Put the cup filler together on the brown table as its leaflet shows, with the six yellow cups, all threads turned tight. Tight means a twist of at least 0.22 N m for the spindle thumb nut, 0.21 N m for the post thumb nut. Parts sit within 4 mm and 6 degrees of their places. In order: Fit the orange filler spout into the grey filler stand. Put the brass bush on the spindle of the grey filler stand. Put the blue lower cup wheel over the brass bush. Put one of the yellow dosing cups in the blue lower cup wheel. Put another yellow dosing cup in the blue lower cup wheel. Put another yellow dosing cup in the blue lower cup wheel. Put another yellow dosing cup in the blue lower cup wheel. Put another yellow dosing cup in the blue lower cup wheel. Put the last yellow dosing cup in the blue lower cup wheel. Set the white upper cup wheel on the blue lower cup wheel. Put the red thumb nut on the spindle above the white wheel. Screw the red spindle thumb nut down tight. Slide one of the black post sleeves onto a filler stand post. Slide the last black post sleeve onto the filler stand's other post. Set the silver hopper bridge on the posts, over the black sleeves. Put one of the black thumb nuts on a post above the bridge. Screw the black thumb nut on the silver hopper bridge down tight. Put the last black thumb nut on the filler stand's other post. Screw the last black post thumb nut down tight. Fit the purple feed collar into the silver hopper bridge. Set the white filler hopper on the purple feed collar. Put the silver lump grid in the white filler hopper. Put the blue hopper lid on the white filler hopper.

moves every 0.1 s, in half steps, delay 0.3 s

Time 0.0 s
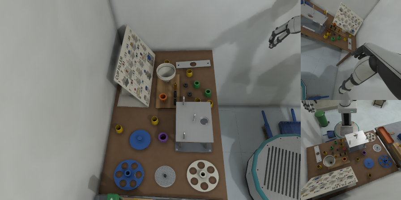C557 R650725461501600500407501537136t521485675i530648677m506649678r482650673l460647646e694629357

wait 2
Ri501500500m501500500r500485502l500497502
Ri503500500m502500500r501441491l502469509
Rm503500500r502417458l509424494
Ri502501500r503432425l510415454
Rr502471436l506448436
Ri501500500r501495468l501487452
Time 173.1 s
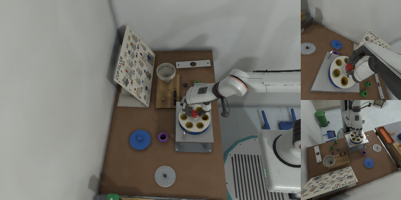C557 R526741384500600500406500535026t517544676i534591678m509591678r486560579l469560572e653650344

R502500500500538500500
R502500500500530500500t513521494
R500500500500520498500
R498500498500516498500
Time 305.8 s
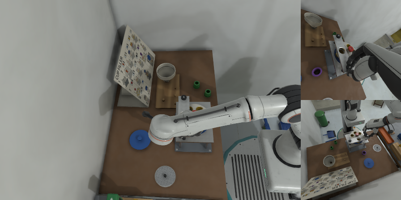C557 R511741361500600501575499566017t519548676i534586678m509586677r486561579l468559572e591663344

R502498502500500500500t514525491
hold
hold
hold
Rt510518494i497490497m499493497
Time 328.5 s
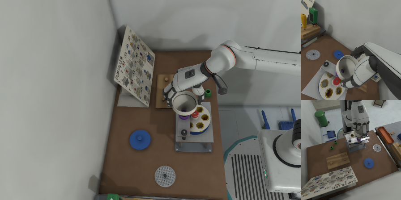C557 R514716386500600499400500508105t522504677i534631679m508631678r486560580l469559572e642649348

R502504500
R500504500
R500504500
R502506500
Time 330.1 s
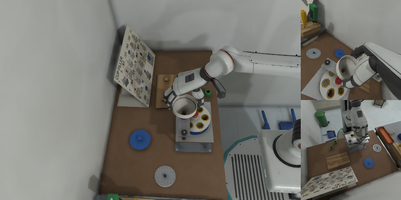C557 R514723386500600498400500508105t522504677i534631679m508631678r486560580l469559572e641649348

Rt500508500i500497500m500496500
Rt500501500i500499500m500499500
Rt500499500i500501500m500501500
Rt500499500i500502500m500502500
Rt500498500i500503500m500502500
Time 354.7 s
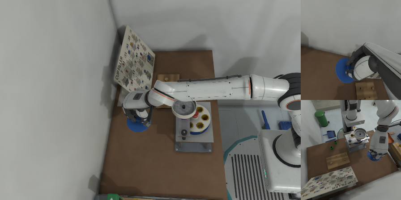C557 R460731377499600501412499548013t521547677i534581678m509583678r486561579l469560572e595661354

R585442516498480498500
R593460517498480500500
R599474518498480498500
R601488518498482498500
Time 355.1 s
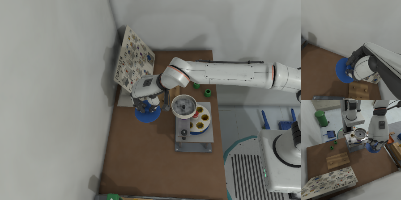C557 R474712380499600501405499531013t521547676i534581678m509583678r486561579l469560572e607655354

R603496520500482498500
R599504520500484498500
R589510517498488496500
R567516513498492496500
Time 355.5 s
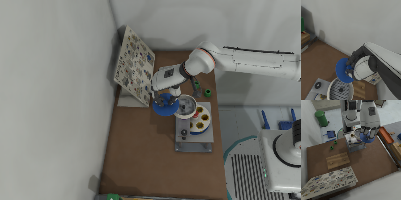C557 R496707383498600500401498516013t521547676i534581678m509583678r486561579l469560572e626650353

R543518508
R522514504
hold
R502500500t501511497m500494497
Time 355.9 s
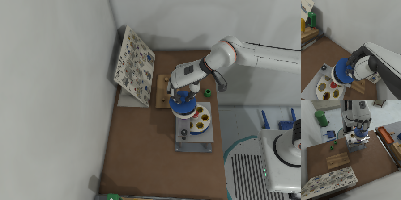C557 R512710386498600500400498508013t521547676i534581678m509583678r486561579l469560572e641649348

Rt501509498i498494499m500495498
R502500500
hold
Ri499495498m499496498
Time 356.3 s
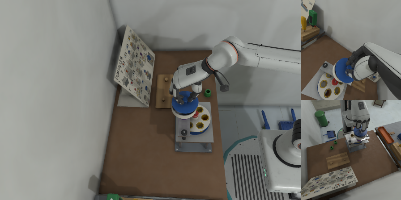C557 R514711386499600500400499508013t521547677i534581678m509583678r486561579l469560572e642649348

R502500500
hold
hold
hold
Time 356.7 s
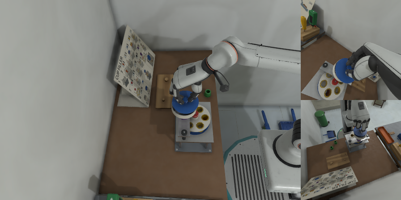C557 R514711386499600500400499508014t521547677i534581679m509583678r486561579l469560572e642649348

R500502500498500500500
R498506500496500502500
R496508500492500503500
R498508500
R500506500
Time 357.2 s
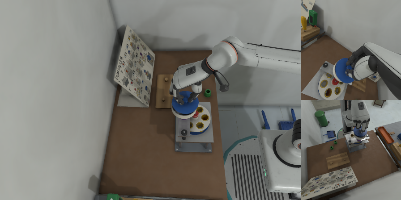C557 R514712386499600499400500508014t521547677i534581679m508583678r486561579l469560572e642649348

R500504500
R500504500
R500506500
R502508500
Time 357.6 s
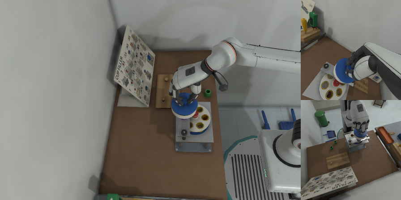C557 R513713386498600496400499508014t521547677i534581679m508583678r486561579l469560572e641649348

R502508500
R502506500
hold
hold
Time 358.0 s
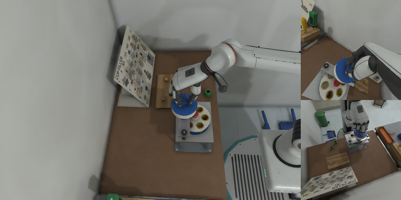C557 R513715386498600496400499508014t521547677i534581679m508583678r486561579l469560572e641649348

hold
Rt500505499i500497499m500498499
Rt500499500i500501500m500501500
hold
Rt500498500i499502500m500502500
Rt500498500i500502500m500502500
Rt500497500i500503500m500503500
Rt500496500i500508500m500506500r500500504l500500503
Rt500498500r500497508l501497507
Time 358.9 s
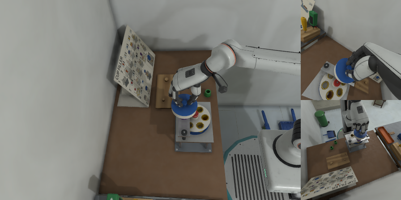C557 R513716386498600496400498508017t521545677i534583679m508584678r486561579l469560572e641649348

Rr500498505l502495506
Rr500497507l501497506
Rr500498507l500501504
Rt500501500i500499500m500499500l500501504
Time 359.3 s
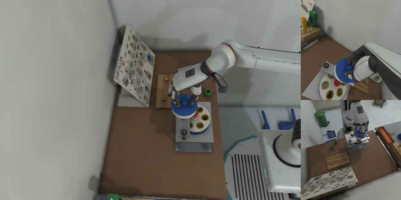C557 R513716386498600496400498508026t521541677i534589679m508589678r486561582l468560574e641649348

R504486502t500496500i500504500m500505500
R507464507t500490500i500510500m500511500r500500501
R522448522t500485500i500515500m500515500r500500501l501499501
R540444546t500484500i500516500m500516500
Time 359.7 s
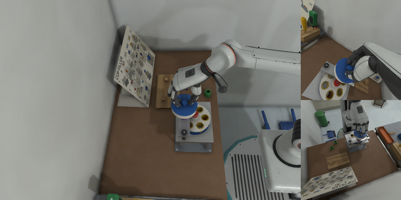C557 R513716386498600496400498508028t521541677i534592679m509591678r486557592l469557582e641649348

R554450564
R558456568i500505499
R550468559
R540478546
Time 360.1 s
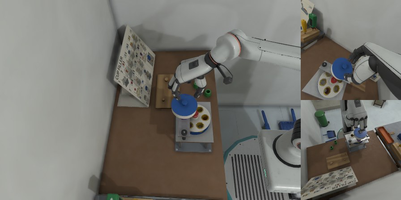C557 R516708389498600496400498508054t521529677i534604679m509604678r486557594l470556584e643649347

R524490526
R509496511
hold
hold
